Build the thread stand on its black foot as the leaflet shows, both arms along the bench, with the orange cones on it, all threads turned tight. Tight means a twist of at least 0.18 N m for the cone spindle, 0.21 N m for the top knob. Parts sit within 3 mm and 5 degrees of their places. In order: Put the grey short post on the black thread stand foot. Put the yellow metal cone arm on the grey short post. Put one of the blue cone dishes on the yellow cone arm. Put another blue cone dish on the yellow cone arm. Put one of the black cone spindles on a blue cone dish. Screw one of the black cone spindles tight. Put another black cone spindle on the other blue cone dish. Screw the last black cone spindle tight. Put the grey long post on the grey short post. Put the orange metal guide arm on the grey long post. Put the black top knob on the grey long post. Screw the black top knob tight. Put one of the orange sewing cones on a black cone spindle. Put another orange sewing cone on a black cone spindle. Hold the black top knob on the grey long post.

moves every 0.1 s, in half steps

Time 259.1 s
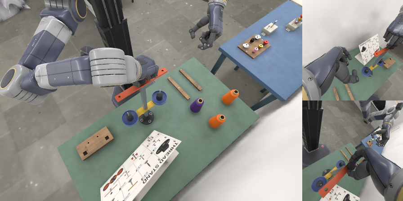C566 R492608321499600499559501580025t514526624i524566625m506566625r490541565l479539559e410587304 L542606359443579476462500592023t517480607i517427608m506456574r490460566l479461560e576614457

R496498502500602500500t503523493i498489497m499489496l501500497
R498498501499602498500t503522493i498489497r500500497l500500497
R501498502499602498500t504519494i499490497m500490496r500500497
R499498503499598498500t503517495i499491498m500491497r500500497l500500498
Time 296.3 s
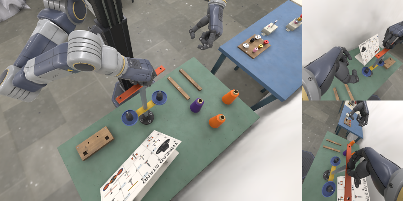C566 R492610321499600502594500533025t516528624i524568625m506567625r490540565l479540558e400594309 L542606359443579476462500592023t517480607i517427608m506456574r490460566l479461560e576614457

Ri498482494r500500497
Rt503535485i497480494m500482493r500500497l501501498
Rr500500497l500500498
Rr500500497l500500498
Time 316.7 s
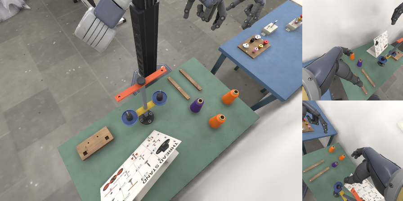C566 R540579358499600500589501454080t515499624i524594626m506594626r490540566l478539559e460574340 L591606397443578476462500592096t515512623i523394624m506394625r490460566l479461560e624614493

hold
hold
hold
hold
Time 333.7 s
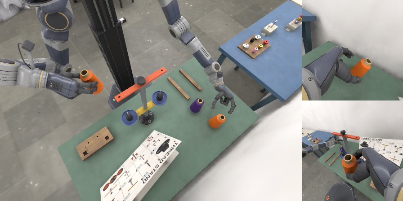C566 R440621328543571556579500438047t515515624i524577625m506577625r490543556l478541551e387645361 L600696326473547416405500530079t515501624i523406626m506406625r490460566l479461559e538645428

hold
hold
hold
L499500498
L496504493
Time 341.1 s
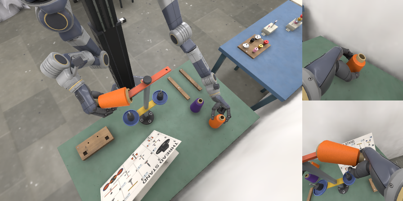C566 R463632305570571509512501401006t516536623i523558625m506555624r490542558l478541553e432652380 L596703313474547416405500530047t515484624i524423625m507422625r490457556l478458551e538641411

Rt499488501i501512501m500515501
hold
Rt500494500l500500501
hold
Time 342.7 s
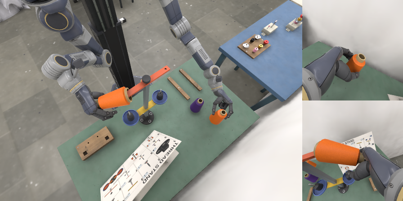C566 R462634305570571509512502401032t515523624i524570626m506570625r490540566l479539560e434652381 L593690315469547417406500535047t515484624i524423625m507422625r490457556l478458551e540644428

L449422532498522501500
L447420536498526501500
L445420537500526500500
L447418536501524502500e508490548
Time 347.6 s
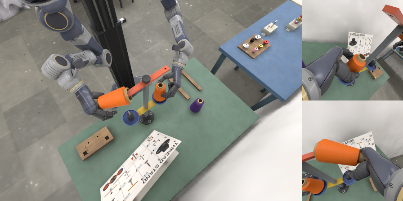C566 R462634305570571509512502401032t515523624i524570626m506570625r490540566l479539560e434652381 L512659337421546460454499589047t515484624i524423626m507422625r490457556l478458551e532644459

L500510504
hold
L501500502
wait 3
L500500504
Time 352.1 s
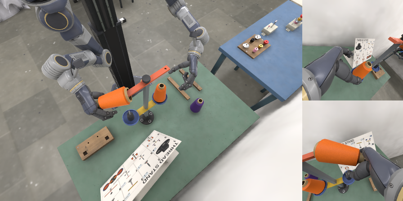C566 R462634305570571509512502401032t515523624i524570626m506571625r490540566l479539560e434652381 L531649346422547459454500589085t515503624i524403626m506403626r490460566l479461560e537639465

L507454508496500489500
L511434508495500482500e533476509
L512418509493500479500e543468508
L512406509492500477500e546466505
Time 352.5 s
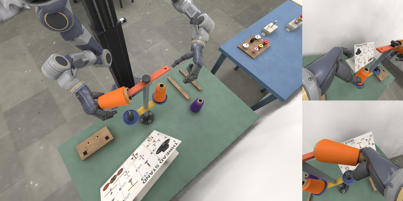C566 R462634305570571509512502401032t515523624i524570626m506571625r490540566l479539560e434652381 L533636348428554457455509589085t515503624i524403626m506403626r490460566l479461560e543634466

L512402509491500475500e547462502
L510404510491500475500e547458499
L501412506491500475500e547458495
L491420500490500474500e546458488
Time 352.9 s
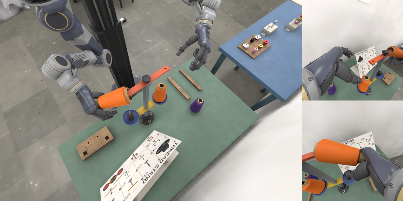C566 R462634305570571509511502401032t515523624i524570626m506570625r490540566l479539560e434652381 L535614349441566453459525587085t515503624i524403626m506403626r490460566l479461560e554625466

L476432493489500472500
L461442487489500472500
L455448484490500469500
L449452482489500467500
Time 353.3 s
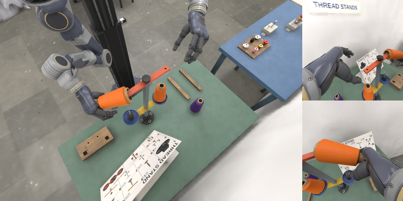C566 R462634305570571509511502401032t515523624i524570626m506570625r490540566l479539560e434652381 L527601345458575448467541585085t515503624i524403626m506403626r490460566l479461560e564616459

L446454481488500470500
L446458481490498469500
L443468479491498471500e535456406
L438480475491500475500e524462398
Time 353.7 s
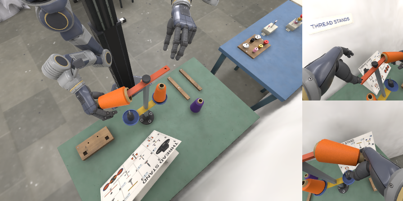C566 R462634305570571509511502401032t515523624i524570626m506571625r490540566l479539560e434652381 L517594340474578442476552582085t515503624i524403626m506403626r490460566l479461560e573607440

L432496471492500477500e507476384
L425508471491500480500e493484379
L422514470492500482500
L422518470495500482500
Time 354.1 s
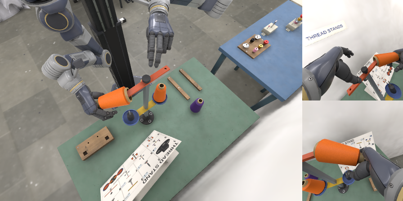C566 R462634305570571509512502401032t515523624i524570626m506570625r490540566l479539560e433652380 L499596332488577438486561578085t515503624i524403626m506403626r490460566l479461560e572602413

L421520468495500482500
L421522468492500482500e443486392
L421522468492500482500e437484402
L424520469495500482500e431488412
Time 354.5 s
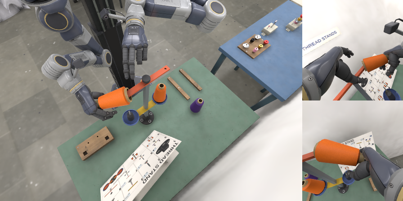C566 R462634305570571509511502401032t515523624i524570626m506570625r490540566l479539560e434652381 L482601324499575434494566575085t515503624i524403626m506403626r490460566l479461560e559599389

L431518474496500484500e435488428
L441516480495500487500
L458510486495500491500
L477506495
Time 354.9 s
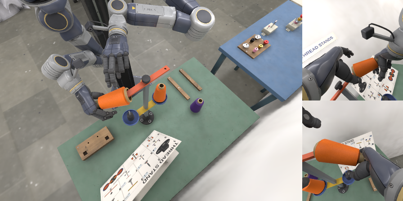C566 R462634305570571509512502401032t515523624i524570626m506571625r490540566l479539560e434652381 L471603319505573432500568573085t515503624i524403626m506403626r490460566l479461560e546598376

L491502500499500498500
hold
hold
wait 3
L503498505
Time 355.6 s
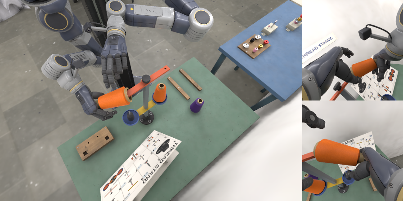C566 R462634305570571509512502401032t515523624i524570626m506570625r490540566l479539560e434652381 L470604318506573432501568573085t515503624i524403626m506403626r490460566l479461560e545598375

hold
hold
hold
L502502499
L502508495502500499500
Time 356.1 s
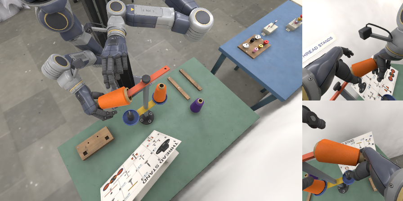C566 R462634305570571509512502401032t515523624i524570626m506571625r490540566l479539560e434652381 L470604318506573432501568573085t515503624i524403626m506403626r490460566l479461560e545598375

L502516487501498497500
L502524483501496497500
L505528479503496496500e494500497
L504526477503496496500
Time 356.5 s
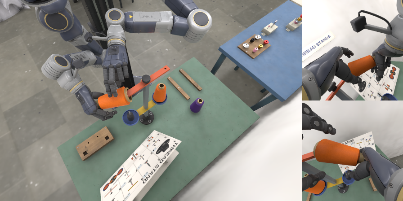C566 R462634305570571509512502401032t515523624i524570626m506570625r490540566l479539560e434652381 L471610313510574434500567574085t515503624i524403626m506403626r490460566l479461560e544599375

L504526477503496496500
L503524480503496496500t500496500i500503500m500503500
L502518487501496497500t500488500i500510500m500511500
L503510494t500488500i500510500m500511500
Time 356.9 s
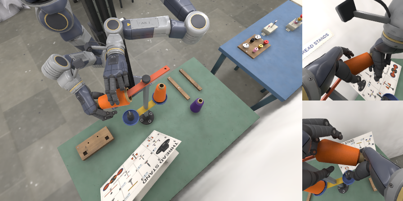C566 R462634305570571509512502401032t515523624i524570626m506570625r490540566l479539560e433652381 L471615308514575435500566575070t515495625i524410626m506410626r490460566l479461560e542600374

L502504499t500489500i500510500m500512500
Lt500489500i500510500m500512500
Lt500490500i500510500m500512500
Lt500501500i500502500m500501499
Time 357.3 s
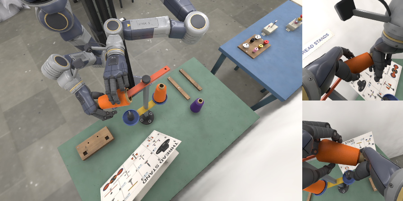C566 R462634305570571510512502401032t515523624i524570626m506570625r490540566l479539560e433652380 L471615308514574435500566575056t515490625i524419626m506417626r490460566l479461560e542600374

Lt501486498i500504499m500507497r500500499l500499498
L502502504t502470494i499511498m500515495r500500497l500500497
Lt503459489i498517497m500521494
Lt503461490r500500497l501500497
L502500504500500500500t503459489i498520497m499523494r500500497
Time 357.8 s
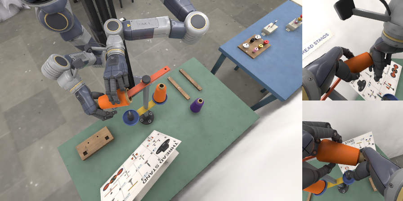C566 R462634305570571510512502401032t515523624i524570626m506571625r490540566l479539560e433652380 L471615308514575435500566575053t516487624i523420625m507418625r490460563l479461557e542600374

Li499520496l501499498
Lt503460488r500500497l500500498
hold
Lt503459488r500500497l500500498
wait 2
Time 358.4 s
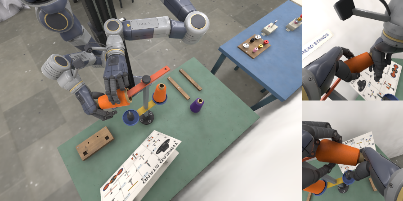C566 R462634305570571510512502401032t515523624i524570626m506571625r490540566l479539560e433652380 L471615308514575435500566575053t516487624i524420625m506418625r491459558l479460553e542600374

R498500505 Lr499499498l500499499
R493502504
R487504501
R479504500e486500499 Lr500499499l500499499
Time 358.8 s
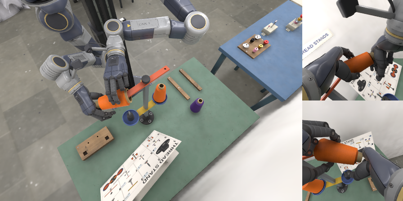C566 R460635305570571510512502401032t515523624i524570626m506571625r490540566l479539560e433652380 L471616308514575435500566576053t516487624i524420625m506418625r490459557l479459552e542600374

R475504500e483502498
R474504498e485502494
R476504497e485504494
R476504497t500496500i500504500m500503500e485502494
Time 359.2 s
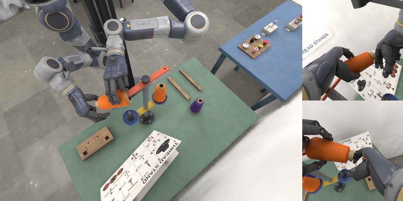C566 R455636304569571509512501401032t515523624i524570626m506571625r490540566l479539560e430653379 L471616308514575435500566576053t516487624i524420625m506418625r490458557l478459551e542600374

R478506498t500488500i500512500m500512500e487504493
R477504496t500480500i500520500m500520500e484504493 L502498504
R475506491t500480500i500519500m500520500e478504489 L496498502
R473508488e473502488 L491498500
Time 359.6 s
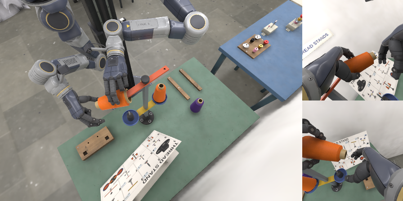C566 R449638301569571510512501401074t515503625i524592626m506592626r490540566l479539560e426653377 L470616308514575435500566576053t516487624i524420625m506418625r490458557l478459551e541600374

R464508481 L484498495
R457510476 L476498490
R453512473 L472500490
R453512473 L472500490t501459488r500499499e473494485
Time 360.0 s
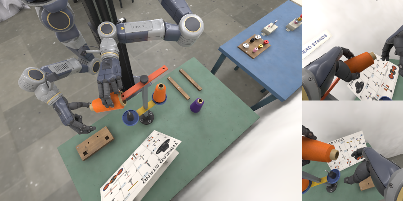C566 R439640295569571510512502401080t515499624i524594626m506595625r490540566l479539560e419654373 L465616305514575435500565576053t516487624i524420625m506418625r490458557l478459551e537601371

R454512475e479500475 L472500490
R456512474 L475500491
R462512477 L475500491
R462510480 L475500491
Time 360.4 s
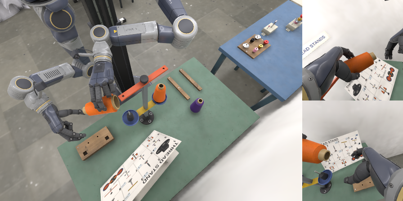C566 R430643289569571510512502401080t515499624i524594626m506595625r490540566l479539560e414653368 L459617302514575435500565576053t515487624i524420625m506418625r490457556l478459551e531600368

R472506486 L479500495
R484502493 L487498498
R495500498
hold
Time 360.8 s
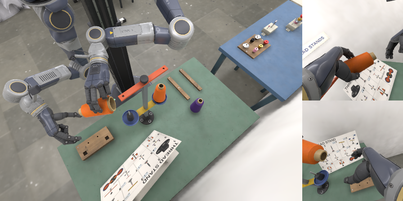C566 R426644287569571510512501401080t515499624i524594626m506595625r490540566l479539560e411653366 L457617301514575435500566576053t515487624i524420625m506418625r490457556l478459551e527600367

hold
hold
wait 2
R501498506 L499498503
L499498503
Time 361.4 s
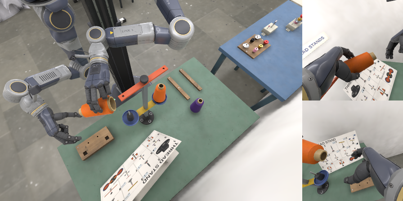C566 R427644287569571510512501401080t515499624i524594626m506595625r490540566l479539560e411653366 L457617301514575435500566575053t515487624i524420625m506418625r490457556l478459551e527600367

R503500505
hold
hold
hold
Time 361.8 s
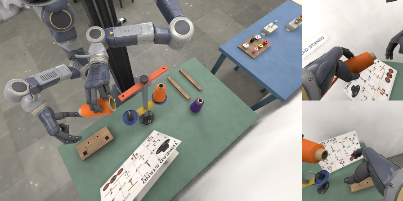C566 R427644287569571509512501401080t515499624i524594626m506595625r490540566l479539560e411653366 L456617301514575435500566575053t515487624i524420625m506418625r490457556l478459551e527600367

B496499500
L500498504 B484497500
B469495500
B457494500
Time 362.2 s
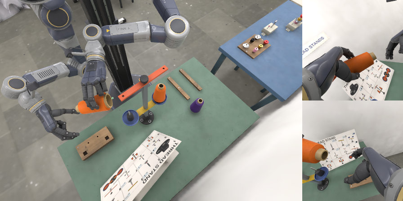C566 R421645293569572510512502401080t515499624i524594626m506595625r490540566l479539560e406653371 L451618306514575435499565576053t515487624i524420625m506418625r490457556l478459551e522600372

B452493500
B455493500
B466494500
R511502492 B481497500
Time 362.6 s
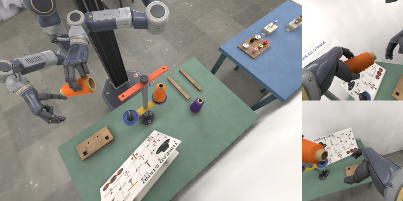C566 R406643307570571509512501401080t515499624i524594626m506595625r490540566l479539560e392653384 L435616321514574434500566575053t515487624i524420625m506418625r490457556l478459551e508600385

hold
hold
hold
hold
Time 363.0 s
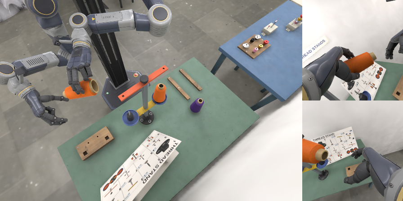C566 R408644306569572510512502401080t515499624i524594626m506595625r490540566l479539560e391653385 L438618319514575435499565576053t515487624i524420625m506418625r490457556l478459551e508600386

hold
hold
hold
hold
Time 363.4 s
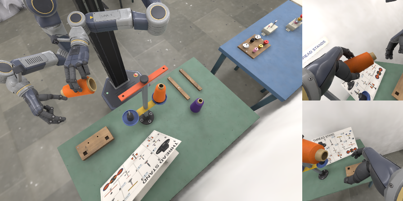C566 R406644307569571509512501401080t515499624i524594626m506595625r490540566l479539560e391653385 L436617320514575435500566575053t515487624i524420625m506418625r490457556l478459551e507600386

hold
hold
L502498508499500503500
L507496512499498507500
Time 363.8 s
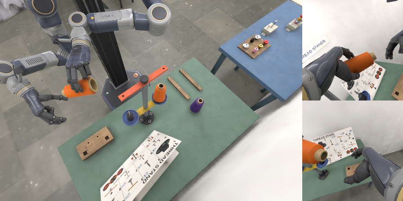C566 R407644306569571510512501401080t515499624i524594626m506595625r490540566l479539560e391653385 L437617320513575435499566575053t515487624i524420625m506418625r490457556l478459551e508601386

L518496515500498516500
R502498504 L528498521497498524500
R507494505 L537500525498496529500
R515490510501498497500 L540498528498494533500e542530534
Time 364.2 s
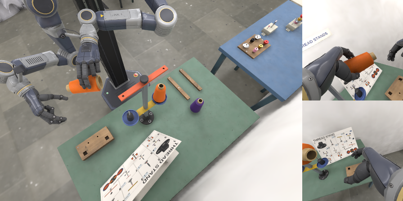C566 R408643307569571510512501401080t515499624i524594626m506595625r490540566l479539560e391653385 L443617324500576434484565574053t515487624i524420625m506418625r490457556l478459551e514606391

R523482517504494495500 L540496531499494535500e542530539
R532474521505492493500 L538498532499494535500e542534543
R543468524504490491500 L540500531496494534500e540536549
R549464528507490492500 L540500531498494533500
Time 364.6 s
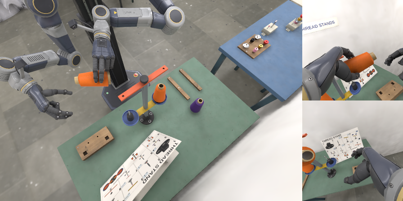C566 R416638312573567517519505402080t515499624i524594626m506595625r490540566l479539560e391653385 L451617331483572433464559572053t515487624i524420625m506418625r490457556l478459551e524613401

R552462528507490492500 L540498531499496535500
R553462530506488490500 L541498530497496536500
R553462530506488490500 L540500531499494535500e529536566
R550462529506488490500 L539500529498494533500e525532566
